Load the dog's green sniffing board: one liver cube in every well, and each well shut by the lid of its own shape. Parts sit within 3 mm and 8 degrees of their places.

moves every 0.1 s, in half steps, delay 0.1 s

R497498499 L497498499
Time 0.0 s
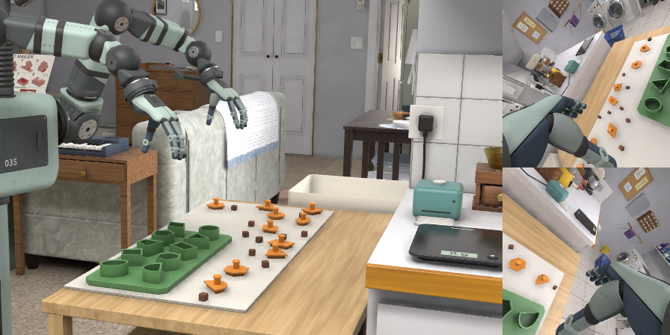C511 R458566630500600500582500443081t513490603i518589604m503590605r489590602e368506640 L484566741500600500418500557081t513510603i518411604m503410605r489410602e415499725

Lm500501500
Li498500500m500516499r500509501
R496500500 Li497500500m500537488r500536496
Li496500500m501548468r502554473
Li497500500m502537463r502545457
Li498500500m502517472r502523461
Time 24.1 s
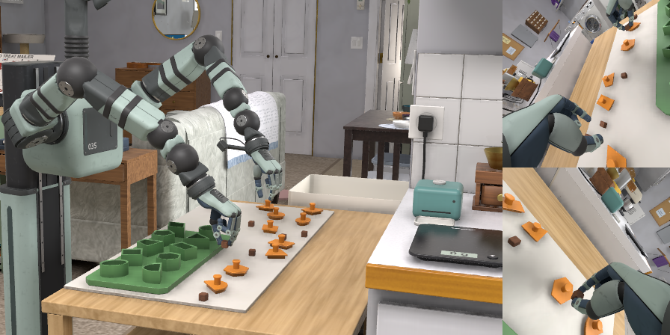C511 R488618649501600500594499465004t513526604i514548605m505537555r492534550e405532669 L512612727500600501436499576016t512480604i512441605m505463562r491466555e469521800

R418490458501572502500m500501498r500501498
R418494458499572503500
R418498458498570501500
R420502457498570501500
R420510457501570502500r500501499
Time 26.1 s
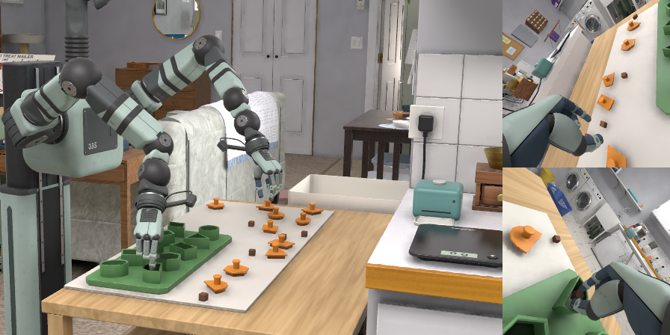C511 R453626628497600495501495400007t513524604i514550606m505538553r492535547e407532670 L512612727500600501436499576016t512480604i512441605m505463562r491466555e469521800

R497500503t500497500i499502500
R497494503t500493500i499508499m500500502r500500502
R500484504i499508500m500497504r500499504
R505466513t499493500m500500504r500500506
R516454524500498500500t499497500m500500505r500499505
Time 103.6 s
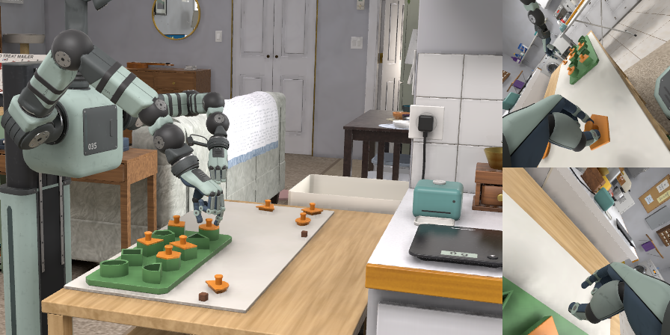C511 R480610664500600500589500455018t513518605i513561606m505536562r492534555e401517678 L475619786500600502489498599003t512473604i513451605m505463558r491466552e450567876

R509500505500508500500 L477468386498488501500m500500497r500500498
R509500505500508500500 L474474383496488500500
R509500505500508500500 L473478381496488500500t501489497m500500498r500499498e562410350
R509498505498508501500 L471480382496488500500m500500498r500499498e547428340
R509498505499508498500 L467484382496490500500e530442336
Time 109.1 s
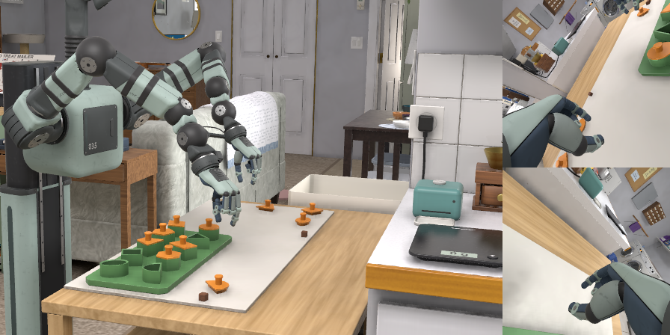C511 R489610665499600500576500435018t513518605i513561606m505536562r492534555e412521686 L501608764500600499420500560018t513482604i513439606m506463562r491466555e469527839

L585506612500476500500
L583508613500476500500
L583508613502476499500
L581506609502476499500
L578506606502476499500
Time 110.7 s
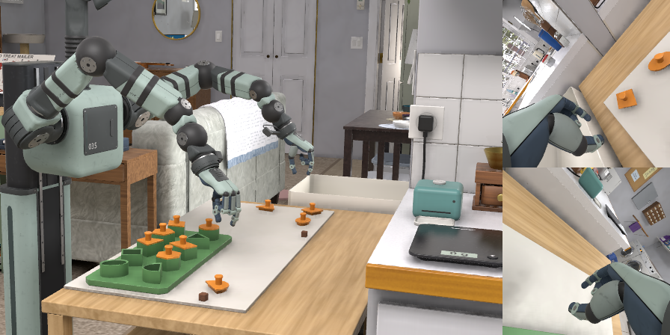C511 R489610665499600500576500435018t513518605i513561606m505536562r492534555e412521686 L540612814499600501403499525018t513482604i513439606m506463562r491466555e462542861

B506466500
B509453500
B510443500
B511439500
B511440500
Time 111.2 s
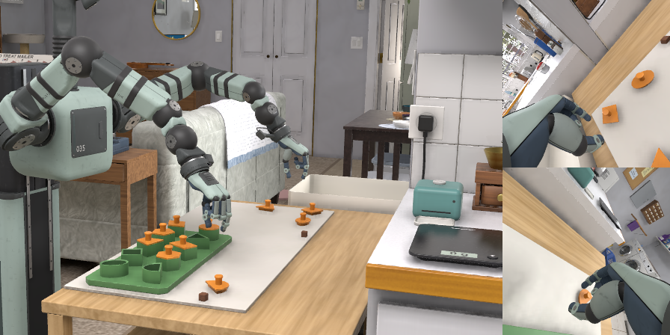C511 R483610648499600500576500435018t513518605i513561606m505536562r492534555e406522666 L535612796499600501403499525018t513482604i513439606m506463562r491466555e458541841

R498494505 B510445501
B508454501
B506466500
B504480500
hold
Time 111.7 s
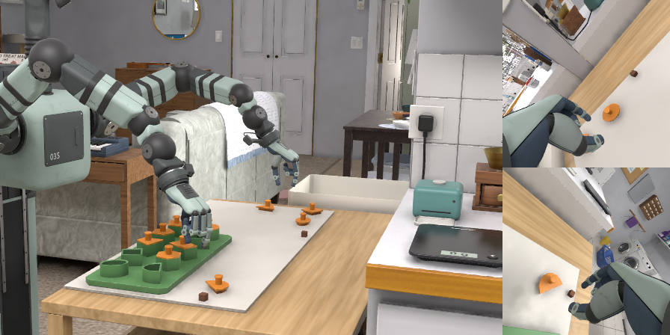C511 R475610620500600500576500435018t513518605i513561606m505536562r492534555e398522641 L526611769499600501403499525018t513482604i513439606m506463562r491466555e449542815

hold
hold
hold
hold
hold
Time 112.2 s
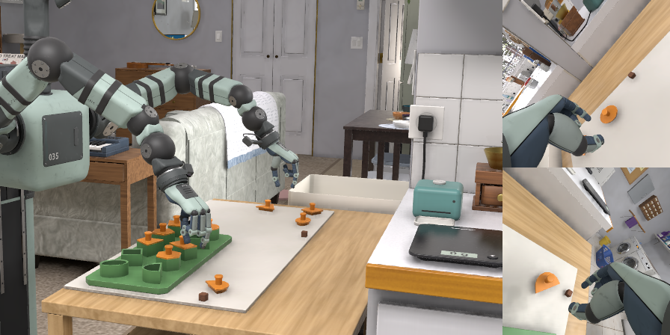C511 R475610620499600500576500435018t513518605i513561606m505536562r492534555e398522639 L526612769499600501403499525018t513482604i513439606m506463562r491466555e449542814

hold
hold
R512506508500506500500 L515500520500504500500
R524514512500512500500 L531504539500510500500
R532520515500518500500 L545510553500514500500
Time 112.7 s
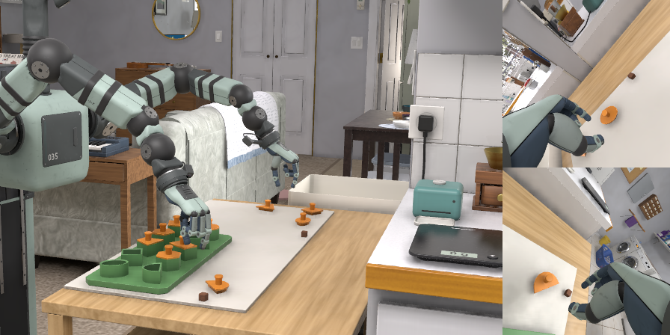C511 R476611620499600500575500434018t513518605i513561606m505536562r492534555e399523640 L527612770499600501403499526018t513482604i513439606m506463562r491466555e449542813

R529522514500524500500 L552514559499518498500
R524524512500526500500 L553518561499520498500
R522526511499528498500 L551524561502520499500
R519530510499528498500 L547536556502520499500
R516536508500526500500 L541546548499520498500
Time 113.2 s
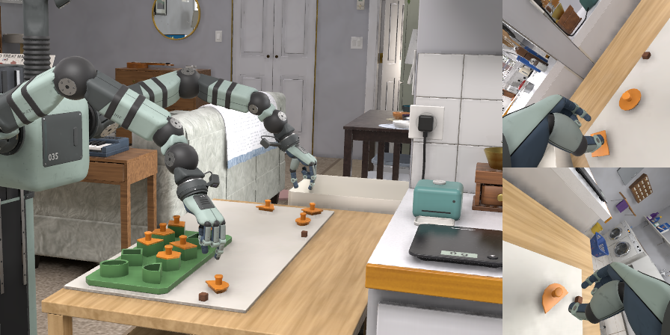C511 R484617624499600500559500419018t513518605i513561606m505536562r492534555e410533648 L541617785499600501409498541018t513482604i513439606m506463562r491466555e454546809

R509538505500520500500 L524546533499516498500
R503536503499514498500 L509538516502512499500
R497520499499508498500 L500518504
R495506498 L496504500
R496498500
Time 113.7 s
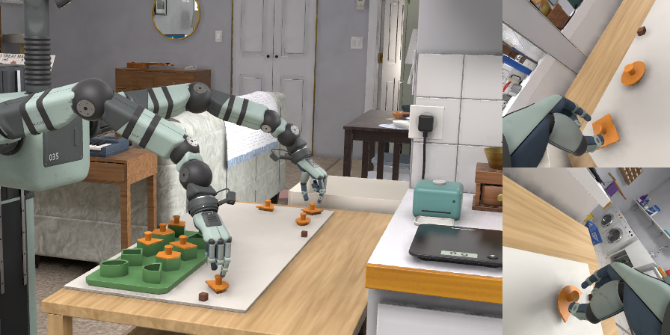C511 R487626625500600500545500411018t513518605i513561606m505536562r492534555e416543653 L548628793499600502415498553018t513482604i513439606m506463562r491466555e460555803

R496498502500500500500
R498498501
hold
L497496497
L494494496
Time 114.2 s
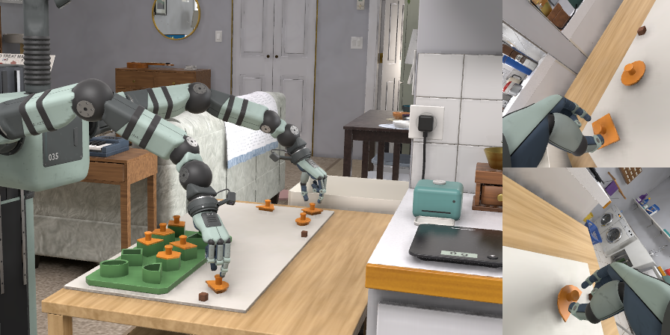C511 R487626625500600500544500410018t513518605i513561606m505536562r492534555e416543653 L548628793499600502415498553018t513482604i513439606m506463562r491466555e460555803

L494494496
hold
hold
R497510499t500503500i499497500 L497508499t500498500i500504499
R499520498t500505500i499494500 L497518499t499495500i500507499
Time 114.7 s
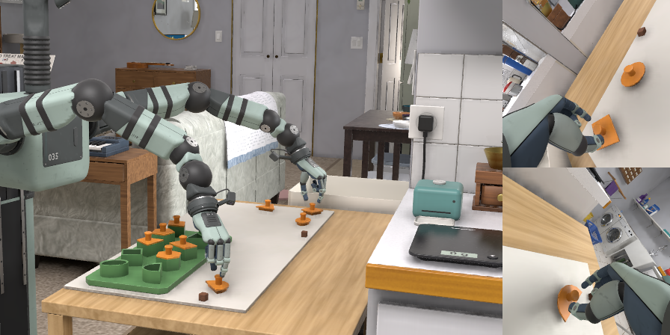C511 R487626625500600500544500410018t513518605i513561606m505536562r492534555e416543653 L547628792499600502415498553018t513482604i513439606m506463562r491466555e460554803

R499526498t500505500 L497524499
R497522499t500505500i500493500 L497520499499500498500t500495500i500505500
R496512500t500504500i501493500 L497510499t500496500i500504500
R496502500t500504500i501493500 Lt500496500i500504500
Rt500505500i501493500 Lt500496500i501504500
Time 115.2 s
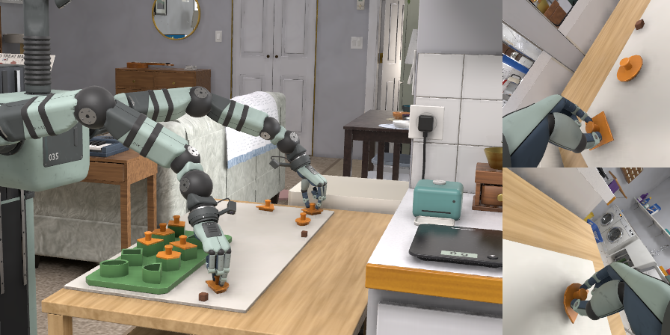C511 R487631625500600500544500410008t513525605i513553606m505536562r492534555e417547653 L548633792499600501415499553008t513476605i513447605m506463562r491466555e461558803

Rt500505500 Lt500495500i500504500
Rt500504499i501494498 Lt500499500i500501500
R497498499t501508497i502490496m500500498r500500498 L495494498t501495498i501505498m500500499
R496488500t501512495i502487494m500500497 L491482493t501491497i502509497m500500497r500500498
R494476500500498500500t501512496i502488495r500500497 L485468485t501488496i502511496
